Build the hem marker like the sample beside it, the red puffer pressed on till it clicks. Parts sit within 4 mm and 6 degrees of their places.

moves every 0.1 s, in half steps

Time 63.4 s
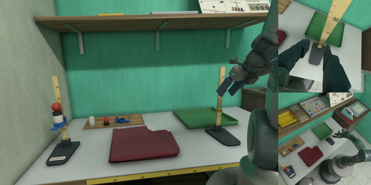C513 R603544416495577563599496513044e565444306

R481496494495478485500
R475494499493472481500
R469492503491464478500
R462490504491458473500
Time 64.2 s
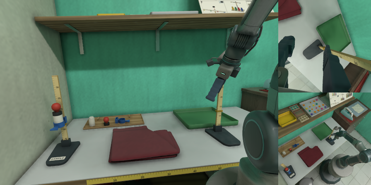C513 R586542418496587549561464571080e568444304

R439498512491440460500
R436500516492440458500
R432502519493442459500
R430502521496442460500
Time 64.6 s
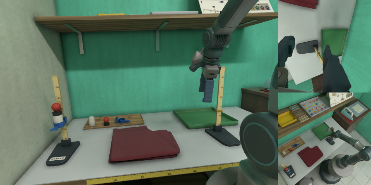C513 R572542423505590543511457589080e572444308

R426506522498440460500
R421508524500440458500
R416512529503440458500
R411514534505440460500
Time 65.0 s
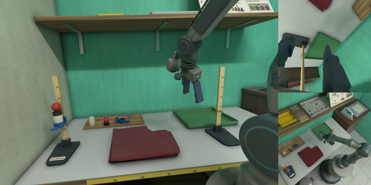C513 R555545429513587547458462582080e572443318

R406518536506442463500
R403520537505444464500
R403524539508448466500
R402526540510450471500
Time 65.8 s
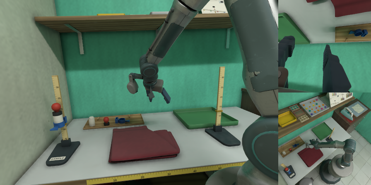C513 R512556447509574567404488526080e553449343

R406532541510464488500
R408532541509466489500
R409532543511468492500
R407534544509470495500
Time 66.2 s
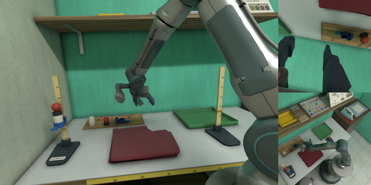C513 R491564456498569573400496501080e540456354

R409536544508472496500
R408536542508472498500
R410536543508474498500
R411536542508476501500
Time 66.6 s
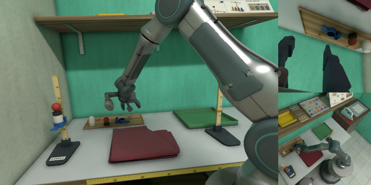C513 R470572465486565575402500482080e529465364

R416538543508478501500
R422540541508478502500
R443542531506484501500
R468540517503490503500
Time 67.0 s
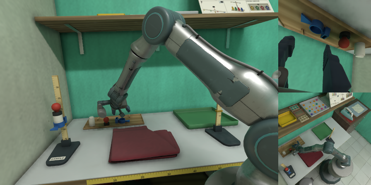C513 R456581472477562575405501469080e520477372

R489524509501496503500
hold
hold
hold
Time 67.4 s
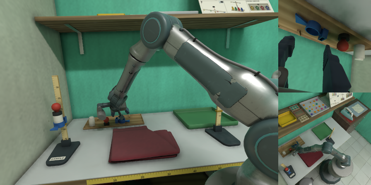C513 R454584473475561575406501467080e518480374

hold
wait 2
R504498499
R506498502
hold
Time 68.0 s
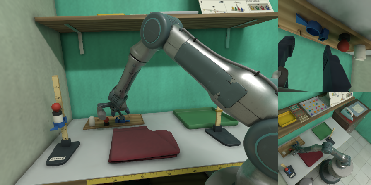C513 R454585473475561575405501467080e518480374

hold
hold
R499512496
R498526493499500502500
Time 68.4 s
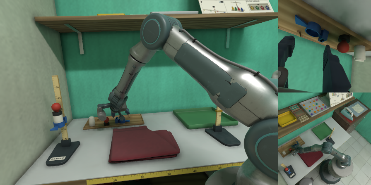C513 R454587473475562575405500467080e518481374

R498534493
R503530497
R506524500
R508516501
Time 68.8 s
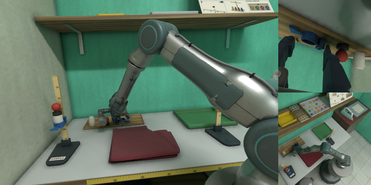C513 R454593473474562574405500467080e516484376

hold
R504500499
hold
R504498499500500500460
R503498499500500500460
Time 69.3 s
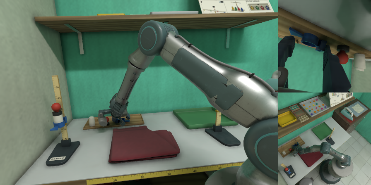C513 R454594473474562574405500467080e516485377

R503496499500500500460
R503496499500500500490
R503480499500500500490
R503452499500500500490
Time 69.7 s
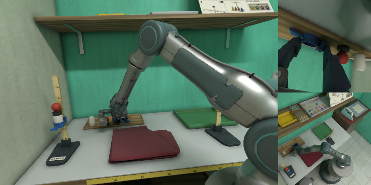C513 R455593473474562574405500467065e516484377

R513426494502502501500
R532412486505506498500
R554410478508512494500
R569414470511518491500
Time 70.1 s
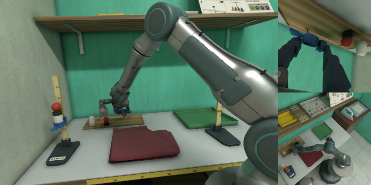C513 R460576470478559577404503471065e522473369

R577420468513520492500
R579422467515520492500
R581424468513522491500
R584424467513522491500
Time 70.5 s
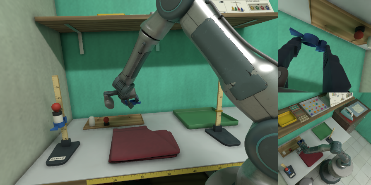C513 R477560463493552585402510486065e531462359

R585426468512524490500
R586428466512524492500
R587428466509524493500
R590430466509524493500
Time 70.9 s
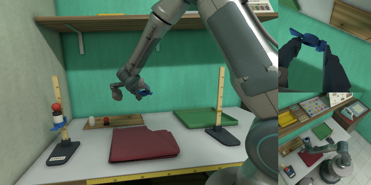C513 R494544456510545589401516503065e540454348

R590432466509526495500
R591434467508526497500
R593434468506528496500
R596438466504528498500
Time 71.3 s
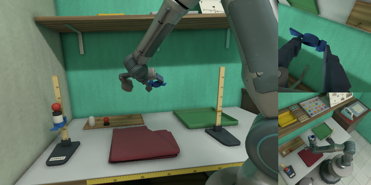C513 R511532450525541588403518519065e550448339

R597440466504528500500
R597442467504530500500
R598446468502532502500
R600450468501532504500
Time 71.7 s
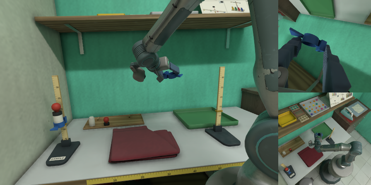C513 R533519442544539581410517541065e560445330

R603452467500532506500
R605454467498532507500
R606458467497534510500
R605464469499534512500
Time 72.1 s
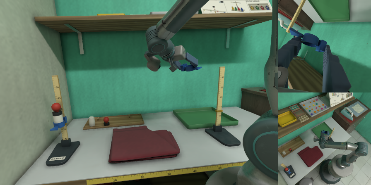C513 R555510436558543569421512560065e568444322

R607468469498536513500
R608472469498536514500
R608476471497536515500
R611482471497536517500
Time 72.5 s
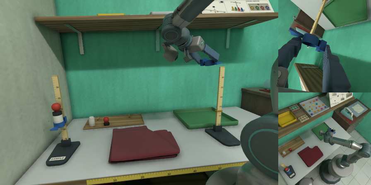C513 R575505430568550554435507575065e573444315

R604486477498534517500
R591490487499530517500
R568496506500524512500
R539502529499514506500
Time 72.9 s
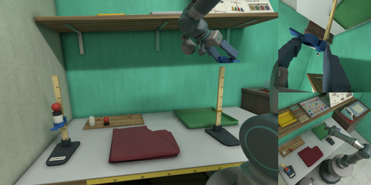C513 R595503426571560537453500588065e573444315

R516502535499506502500
R505500518
hold
hold
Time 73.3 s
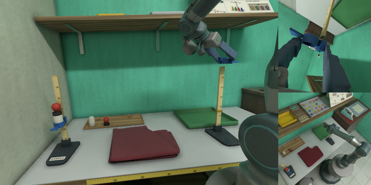C513 R598504432571562533457501590065e571444320

hold
hold
hold
R497498496
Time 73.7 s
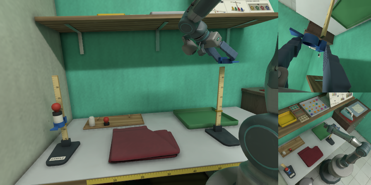C513 R598504432571562534457500590065e571444320

hold
hold
hold
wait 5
R498510495
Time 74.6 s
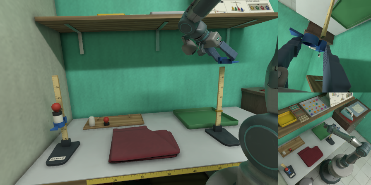C513 R598504432571562534457500590065e571444320

R499520493
R499516493
hold
hold
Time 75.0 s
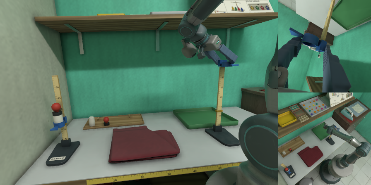C513 R598507431571561534457500590065e571444320

hold
R504508497
R504520495
R504532497502502501500
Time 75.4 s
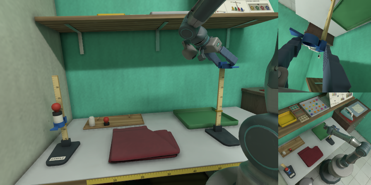C513 R598510431571562534457500590065e571444320

R499540497
R498554499
R499568497
R501582498
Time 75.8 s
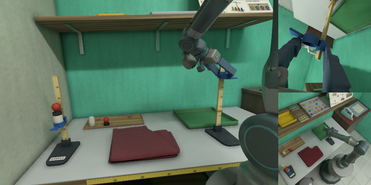C513 R598524431571561534458499591065e570444325

R499590497
R499598497
R499602497
R501600498
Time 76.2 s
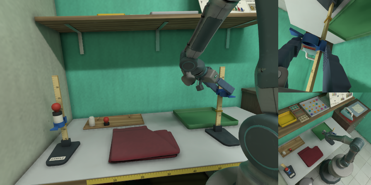C513 R598545431572561534458500591065e568445336

R501594498
R499580497
R499562497
R500540496
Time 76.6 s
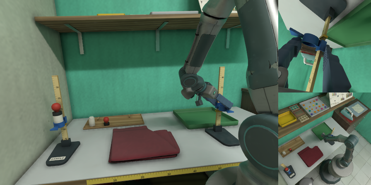C513 R598562431571561534458500591065e565449349

R500520496
R499506497
hold
hold
R501500498502500501519
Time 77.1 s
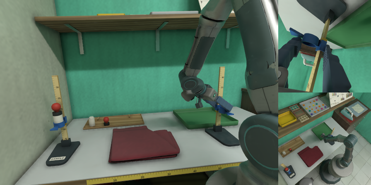C513 R598563431571561534458500591065e564450352

hold
hold
hold
hold
hold
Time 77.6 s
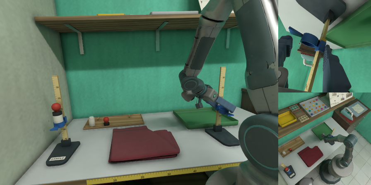C513 R598564431571561534458499591084e564450352

R495492497
R480480495
R463468494500498500500
R444466492497494501500
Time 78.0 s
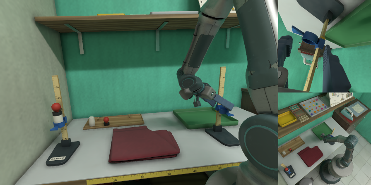C513 R594560431571562534457499590084e564449349

R433472493496490500466
R428488502496484500500
R423504514495478502500
R413512524492470502500
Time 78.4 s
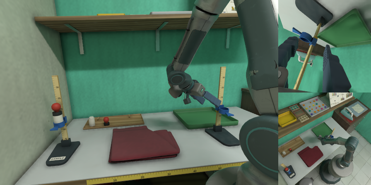C513 R579558431567563540447502585060e560448345

R400514526491466504500
R393516528489466504500
R391516526489464504500
R391516528490464504500
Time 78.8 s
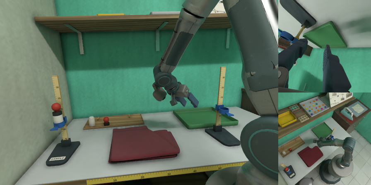C513 R556561437554567550428507569050e554450348

R392516526491464505500
R391516526491464505500
R391516528491464504500
R391516528490464503500
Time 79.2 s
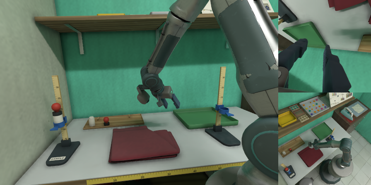C513 R533565443539572557412510547050e547452351

R392516526491464504500
R391516525491462504500
R391516526489462506500
R391514526489464505500
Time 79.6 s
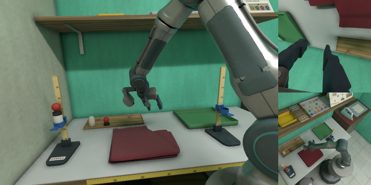C513 R512568448524576560404511525050e540456355

R393514526491464504500
R392516526491464505500
R391516525490464505500
R392514526490464504500
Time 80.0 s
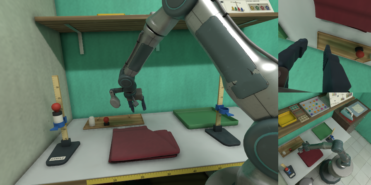C513 R486573455505582557401510496050e533462361

R392514525492464505500
R394514524491464505500
R393514524491464504500
R392514525490464506500
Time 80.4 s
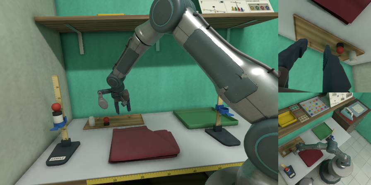C513 R465576459492585551404507473050e524471368

R395514524490464505500
R400516522491464505500
R414522519491470505500
R440530512494478503500
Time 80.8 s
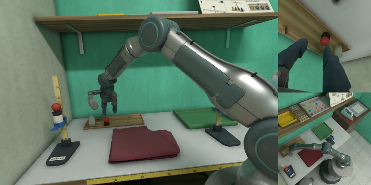C513 R441581464477589540415502447050e515484376

R467532508498488503500
R488518504501494503500
hold
hold
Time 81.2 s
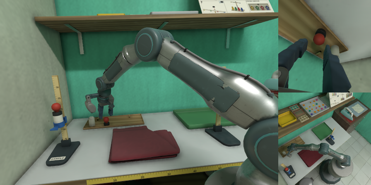C513 R436585466474589537419500442050e513489379

hold
hold
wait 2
R506496499
hold
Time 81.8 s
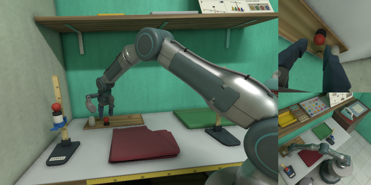C513 R436585466474589537419500442050e513489379

hold
hold
R503514495
R506532492
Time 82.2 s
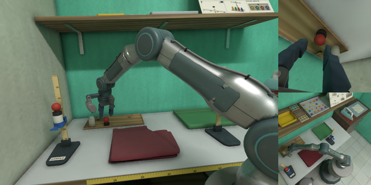C513 R436586465474589537419500442050e513489379

R505540493
R504536498
R506526502
R508518503
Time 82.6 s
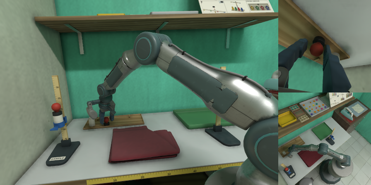C513 R437595465474589537419500442050e512492380

R507508500
hold
hold
R503496500500500500460
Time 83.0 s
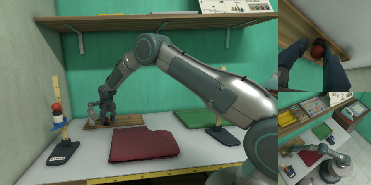C513 R437596465474589537419500442050e512493381

R503496500500500500460
R503496500500502500460
R501496498500502500464
R501492498
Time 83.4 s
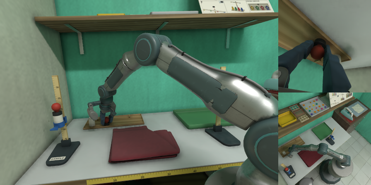C513 R437596465474589537418500443034e512493381

R503472500
R500446500
R487426498
R470422498
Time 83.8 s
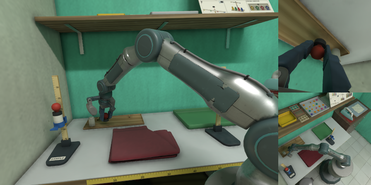C513 R436587465474589537418500443034e513489379

R444442500
R425466499
R425482499
R440486499
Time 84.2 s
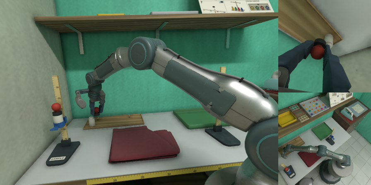C513 R424579465475589537418500443034e506497378

R458496500500498503500
R472506498
R487506498
hold
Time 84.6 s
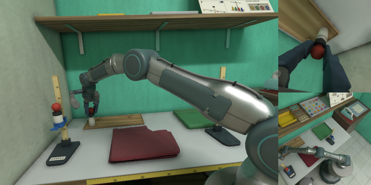C513 R415579465474589537418500442034e502505379

R503496500
hold
hold
hold
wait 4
